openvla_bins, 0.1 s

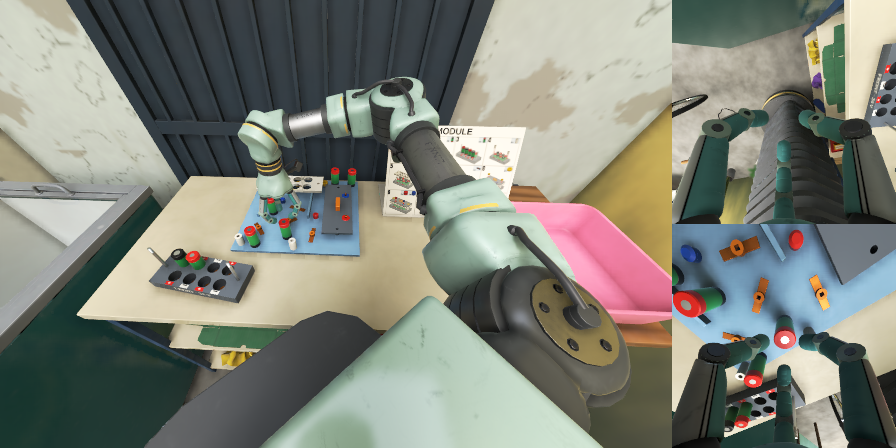R -159 -30 653, 0 68 73, 38 68 -63, 40, tips 0 -28 147, 24 14 146, -24 14 146. L -480 212 248, 0 68 73, -22 -72 66, 40, tips 0 28 146, 24 -15 146, -24 -14 146. Base. Head -37 47. Camera 1391, 0 -68 -73

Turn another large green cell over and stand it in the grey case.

128 128 128 128 128 128 71 128 128 128 128 128 128 128 128 128 128 128 128 128 128 128 72 128 128 128 128 128 128 128 128 128 128 128 128 128 128
